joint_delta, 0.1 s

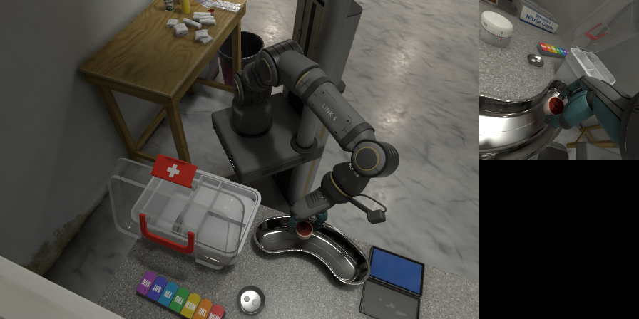R joints -87 32 9 62 -41 93 112, 154 486 64, 3 10 -99, 97 -26 0, 21, tips 13 16 104, 13 62 106, 5 38 53. Torso joints 426. Camera 381 700 699, -22 -55 -80, -92 38 -1

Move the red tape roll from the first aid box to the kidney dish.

R502499499556501457534485t501512498i501488498m500500500
